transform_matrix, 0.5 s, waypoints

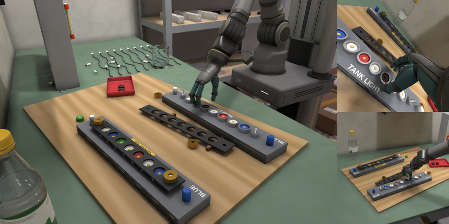R 507 195 71, 0 0 -100, 99 16 0, 50, tips 13 8 105, 18 71 106, 3 70 105. Base. Camera 909 783 411, -38 -80 -47, -90 44 -3
matrix: -0.165 0.986 0.002 0.507 0.986 0.165 -0.003 0.195 -0.004 0.002 -1.000 0.071; gripper: 0.050; thumb: 0.013 0.008 0.105; index: 0.018 0.071 0.106; middle: 0.003 0.070 0.105
base: 0.000 0.000 0.000

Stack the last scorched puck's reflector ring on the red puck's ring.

matrix: -0.164 0.986 0.002 0.508 0.986 0.164 -0.001 0.196 -0.001 0.002 -1.000 0.051; gripper: 0.035; thumb: 0.013 0.014 0.105; index: 0.018 0.064 0.106; middle: 0.003 0.060 0.105
base: 0.000 0.000 0.001
